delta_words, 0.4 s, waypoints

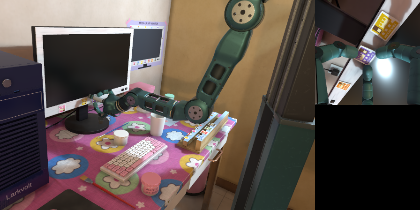R -249 399 1034, -85 0 53, 0 -100 -1, 33, tips 0 -26 137, 21 12 136, -21 12 136. Base. Camera 548, 4 36 93, 99 -11 0

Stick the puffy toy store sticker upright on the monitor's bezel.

R left 4 away 2 tipaway 0 close 15t500501499i498499499m502499499 B500500500
